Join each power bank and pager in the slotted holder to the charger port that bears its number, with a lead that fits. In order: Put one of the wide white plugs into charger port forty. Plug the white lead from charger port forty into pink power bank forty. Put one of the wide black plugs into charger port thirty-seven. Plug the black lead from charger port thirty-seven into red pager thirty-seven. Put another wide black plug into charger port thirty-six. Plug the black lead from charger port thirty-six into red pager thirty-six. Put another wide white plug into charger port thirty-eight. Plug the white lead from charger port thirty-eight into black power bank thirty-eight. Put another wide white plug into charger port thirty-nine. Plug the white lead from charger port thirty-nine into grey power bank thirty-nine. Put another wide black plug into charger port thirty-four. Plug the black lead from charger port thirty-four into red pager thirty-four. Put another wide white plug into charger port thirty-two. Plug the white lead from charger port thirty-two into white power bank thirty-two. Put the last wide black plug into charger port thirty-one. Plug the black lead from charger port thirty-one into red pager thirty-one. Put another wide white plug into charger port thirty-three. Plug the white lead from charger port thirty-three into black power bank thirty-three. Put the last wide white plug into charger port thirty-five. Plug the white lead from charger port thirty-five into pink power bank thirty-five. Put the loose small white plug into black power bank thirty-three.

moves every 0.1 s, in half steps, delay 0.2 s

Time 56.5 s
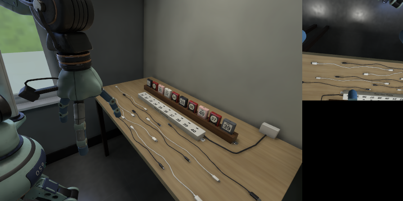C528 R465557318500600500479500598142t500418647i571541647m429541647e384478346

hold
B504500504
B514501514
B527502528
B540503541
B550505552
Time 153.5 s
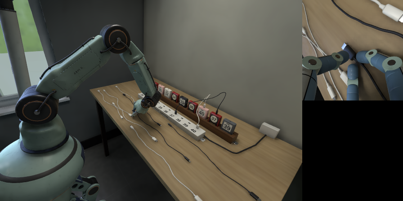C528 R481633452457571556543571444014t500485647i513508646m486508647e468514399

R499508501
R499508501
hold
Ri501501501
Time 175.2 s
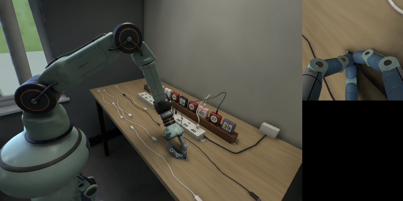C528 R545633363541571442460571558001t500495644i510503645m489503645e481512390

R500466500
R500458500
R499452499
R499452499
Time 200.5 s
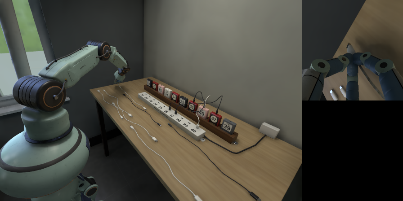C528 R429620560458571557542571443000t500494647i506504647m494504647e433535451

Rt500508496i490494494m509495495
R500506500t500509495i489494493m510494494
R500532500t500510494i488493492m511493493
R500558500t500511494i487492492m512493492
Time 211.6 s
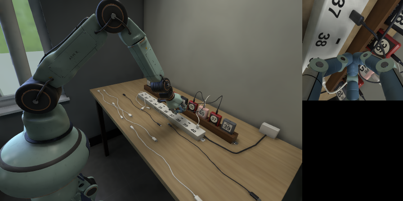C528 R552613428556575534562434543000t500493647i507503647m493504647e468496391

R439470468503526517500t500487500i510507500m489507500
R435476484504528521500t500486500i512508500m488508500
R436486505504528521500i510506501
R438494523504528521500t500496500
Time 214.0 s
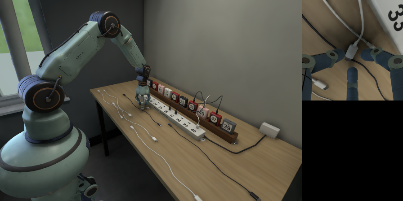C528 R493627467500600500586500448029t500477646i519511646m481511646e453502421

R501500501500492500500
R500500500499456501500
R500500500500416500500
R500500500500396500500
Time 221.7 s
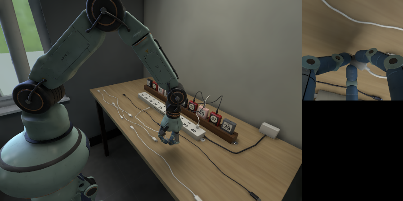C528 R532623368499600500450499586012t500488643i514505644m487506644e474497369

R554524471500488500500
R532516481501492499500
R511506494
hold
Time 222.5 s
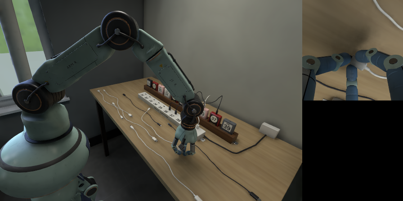C528 R543628362500600500441500581012t500488643i514505644m487506644e481505366

R500498500i489497495
hold
hold
hold
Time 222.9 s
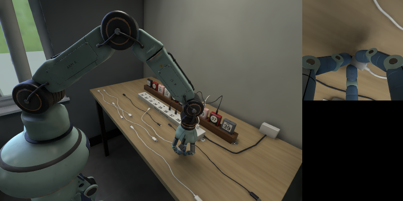C528 R543628362500600500442500581012t500488643i514506644m487506644e481505366

R500514500
R500528500
R500528500
R500518500
R500508500
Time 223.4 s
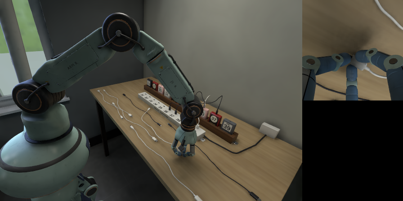C528 R543631362500600500442500581012t500488643i514506644m487506644e482507366

R500506500
hold
hold
hold
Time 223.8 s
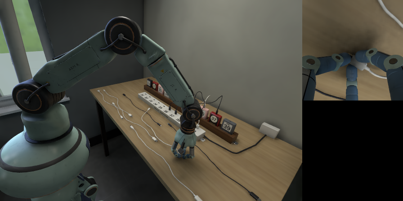C528 R543634362500600500442500581012t500488643i514506644m487506644e483509366

Rt500502499i494498498m506498498
Rt500501500i499500500m501500500
Rt500499500i501500500m499500500
hold
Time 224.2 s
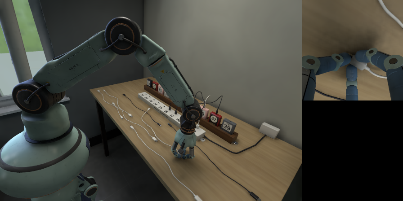C528 R543634362500600500442500581013t500488643i515506645m486506645e483509366

Ri500500499m500500499
hold
R500494500
R500482500i499500500m501500500
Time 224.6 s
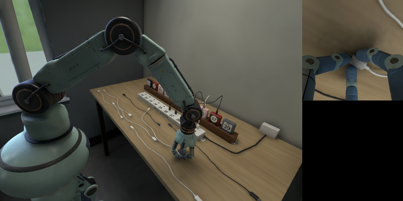C528 R543634362500600500442500581015t500487643i516506644m485506644e483509366

R497476503496500499500
R494478509490500493500t500496502i501502501m499502501
R493480516482500487500t500494503i502503502m498503502
R489486523474500483500t500494503i502503502m497503502
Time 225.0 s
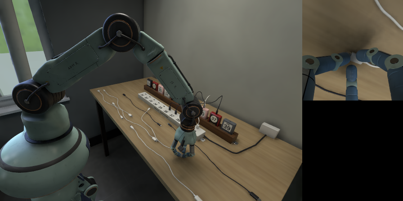C528 R543630362502600497442504581015t500486643i515506644m486507644e480505368

R486488528470500479500t500496502i502503502
R485488530469500478500i501502501m498502501
R485490530469500478500t500498500i501501500
R486490528470500479500t500499500
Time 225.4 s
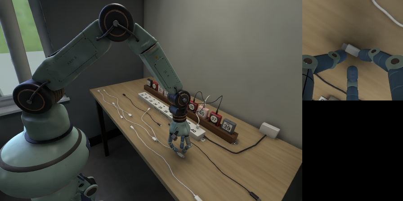C528 R541627367515597479443526578023t500481646i517510647m483509646e476501375

R487490527469500478500
R487490527467500476500
R486490528467500476500
R486490528470500476500
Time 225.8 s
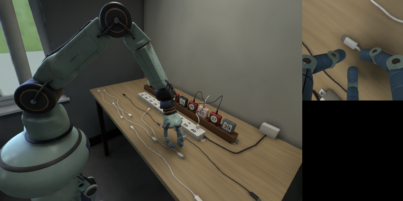C528 R538625372529586458449551569025t500479646i518510646m482510647e472499385

R493492521477500480500
R496496510
hold
hold
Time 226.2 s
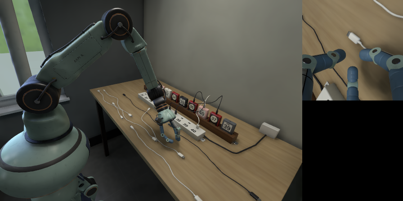C528 R536622377542571443458571557025t500479646i518510646m482510647e471502397

hold
R510528470499496501500t500504500i496498500m504497500
R518554442499492501500
R514550452500492500500t500504500i496498500m504497500
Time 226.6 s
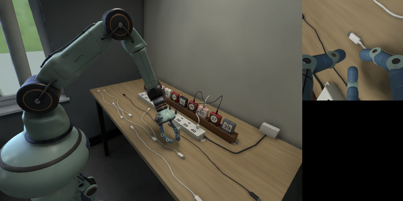C528 R537624375542571443458571557024t500480646i517510646m483510647e472503396

R506526483i497498499m503498499
R500514497t500507497i491495495m509495495
R500512500t500502499i496498498m504498498
R503510497t500506497i492496496m508496496
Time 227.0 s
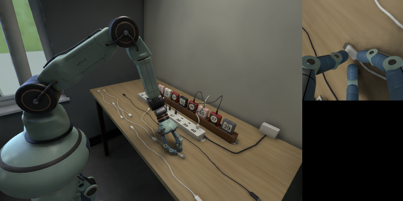C528 R539632368544571445456571555012t500485646i512507645m488506645e477508393

R503506497t500508496i490494494m511494494
R501502499t500498501i502501502m498501501
R501500499t500495503i507504504m493504504
R503500497t500495503
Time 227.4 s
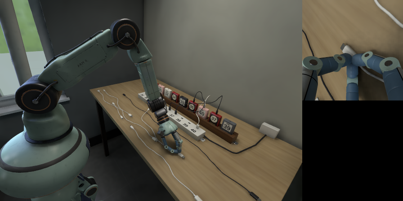C528 R539633368544571445456571555000t500491643i506503642m494503643e478509393

R504502496
R503504497
R499506499
Rm499502500
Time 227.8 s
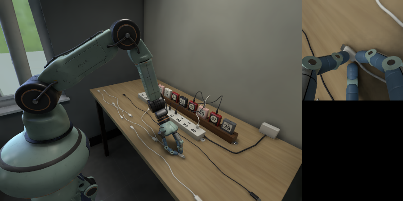C528 R540633367544571445456571555012t500485646i513507646m488506646e478509393

Ri501502501m499503501
R500504500i501503502
Rm499504501
Rt500505500i497501502m504501501
R500508497i497500501m504500501
R499510496t500505500i496499500
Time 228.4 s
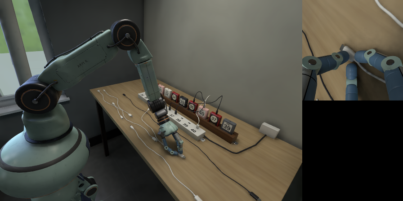C528 R540634367544571445456571555012t500485646i512505646m487505646e479510393

R500510497t500505500i496500500m504500500
Rt500505500i496500501m504501501
Rt500500499i500503501m504501501
R500508497t500500499m505501500
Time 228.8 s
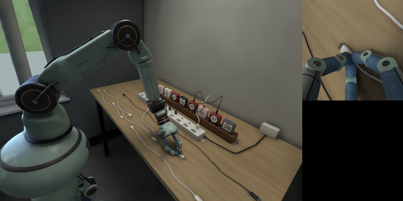C528 R539634367544571445456571555002t500490647i508502646m491502646e479510393

Rt500509496i492498496m508499496
hold
hold
R501506499
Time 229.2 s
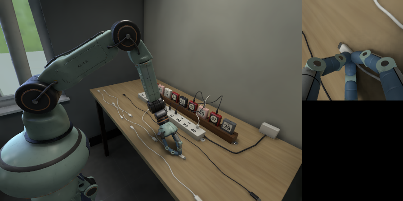C528 R539634367544571445456571555001t500491647i508501646m492500646e479510393

R501500499
R501492499
R501484499
R500478500
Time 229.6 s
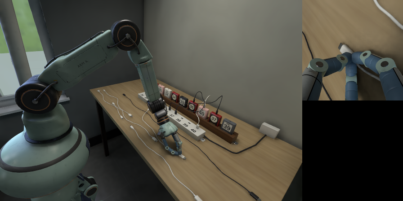C528 R539634367544571445456571555000t500492647i507503646m492502646e479510393

R500468500
R500458500
R500452500
R499452499
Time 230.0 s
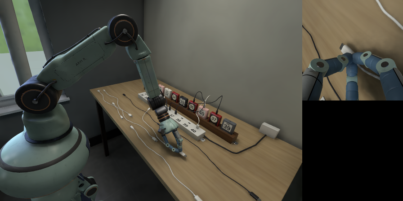C528 R540627367544571445456571555000t500493647i507503646m492503647e475504391

R500468500
hold
hold
hold
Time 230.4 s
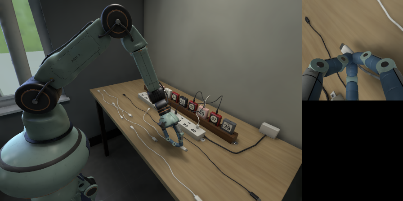C528 R539620367544571445456571555000t500493647i507503646m492503647e472499390

R493490507511508494500
R489480514525516488500
R486474517530520487500
R486476517528520488500
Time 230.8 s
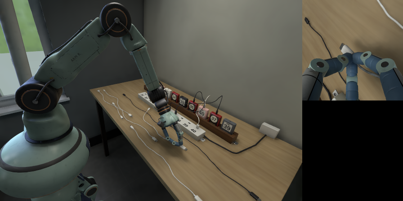C528 R538618369544574449462567564000t500493647i507503646m492503647e469496389

R486476517531520488500
R486476517531518488500
R487476518530520490500
R489478520530520490500
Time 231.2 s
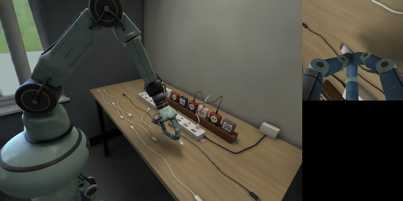C528 R536613372544579458476556580000t500493647i507503646m492503647e464491387

R493480521530520490500
R493482521531520491500
R495484523531518491500
R497484525531518491500
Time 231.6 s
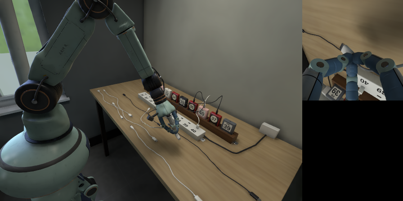C528 R533609378545584471495535594000t500493647i507503646m492503647e457484384

R499484527530520493500
R502484527530520493500
R503488528531520494500
R506488531532520493500
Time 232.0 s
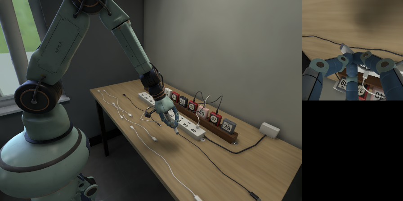C528 R533605384548586483511513599000t500493647i507503646m492503647e453481382

R507488532531518494500
R506490534532518496500
R509492534531518497500
R509492534531518497500
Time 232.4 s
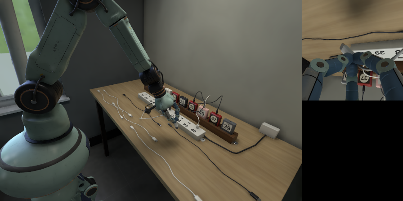C528 R535603391550587497526488596000t500493647i507503646m492503647e451480381

R510490535533518498500
R510490535533520498500
R512492534533518498500
R512494537534518500500
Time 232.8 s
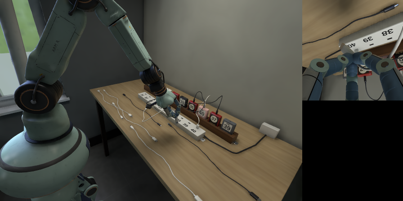C528 R537601398552585509537469587000t500493647i507503646m492503647e451480381

R513496538534518503500
R514498539533516504500
R517504542533516504500
R522510547533516504500
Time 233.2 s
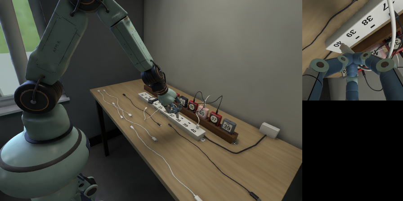C528 R540599408554581523550447569000t500493647i507503646m492503647e453481381

R529522551531514505500
R537536556530512507500
R546554559527510507500
R547560555521506507500
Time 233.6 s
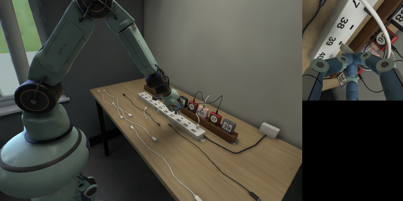C528 R545603418554577534558437551000t500493647i507503646m492503647e458485383

R530540535
R509514511503500500500
R500500500501500499500
hold
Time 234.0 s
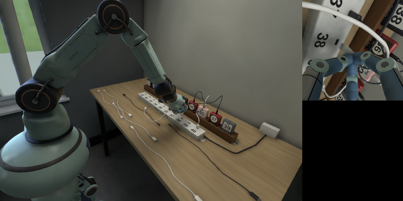C528 R553613427552575542563434541000t500493647i507503646m493503647e470496388

hold
R506508497
R510514496
R508514497
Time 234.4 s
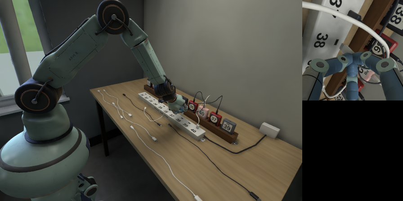C528 R553613427552574542563433540000t500493647i507503646m493503647e470496388

R503512500
R500506500
hold
hold
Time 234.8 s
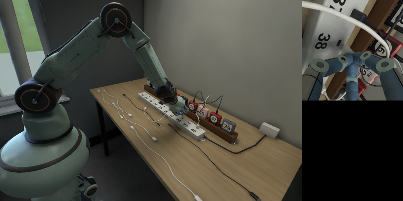C528 R554616427552574542563433540000t500493647i507503646m493503647e472499388

R500504500
R500506500
R500506500
R500506500
R500506500
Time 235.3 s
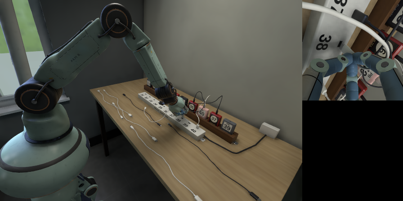C528 R554616427552574542563433540000t500493647i507503646m493503647e472499388

R500506500
hold
hold
hold
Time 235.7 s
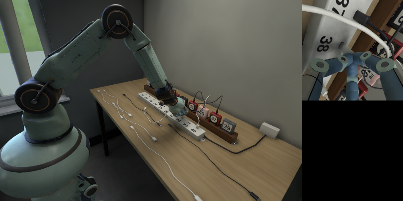C528 R554617427553574542562433540000t500493647i507504646m493503647e473500388

R499504499
R497504497
R497508497
R497512497
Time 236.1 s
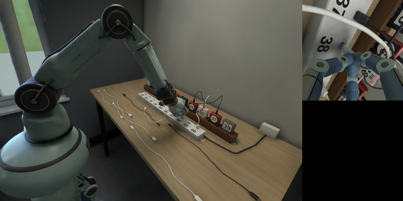C528 R554617427553574542562433540000t500493647i507504647m493504647e473500388

R496518496
R496520496
R499522496
R501520496
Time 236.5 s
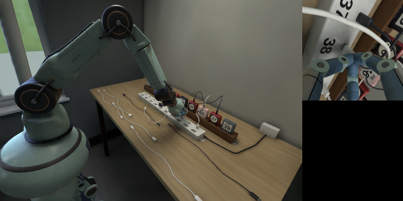C528 R553619426553574542562433540000t500494646i508505647m492505647e473500388

R500522494
R500524497i491493495
R497522500
R497520503i489491494
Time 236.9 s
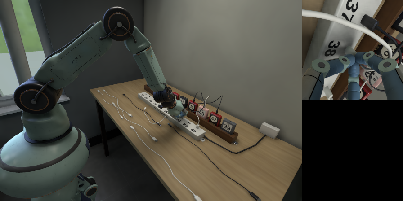C528 R553620426553573543562432540002t500496645i510508648m493508647e474501388

R501518504
R503518506
R504516504
R503512500m508491495
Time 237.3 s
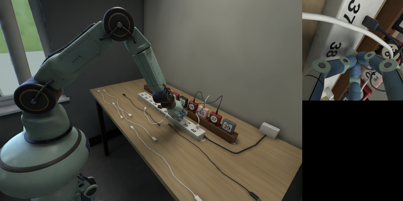C528 R553621426554573543561432539003t500498645i510509648m492509647e474502388

R504504501
R503496503
R503492503
R504492501
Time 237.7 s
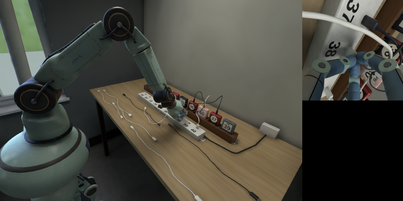C528 R553620426553574542562432540001t500497645i509507648m492507647e474501388

hold
Rt500504498i491495495
R500500500t500505498i490494494m509494495
R500502500t500506497i489494493m510493494
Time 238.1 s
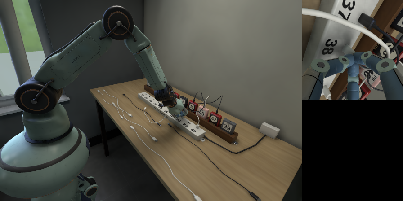C528 R553619426552574542562433540000t500495646i508504647m493505646e473501388

Rt500507496i488493492m511493493
Rt500505497i490494494m509494495
Rt500504498i492495495m507495496
hold
R500502500t500504498
Rt500500499i495497496m503497497
Rt500494500i501501498m498500499
Rt500491501i505503499m494502500
Rt500492501m494503500
Rt500495501i505504501
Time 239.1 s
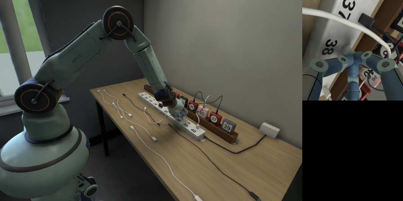C528 R553619426552574542562433540002t500492645i508504646m492505646e473501388

Ri504503501
Ri503502501
hold
R497498497
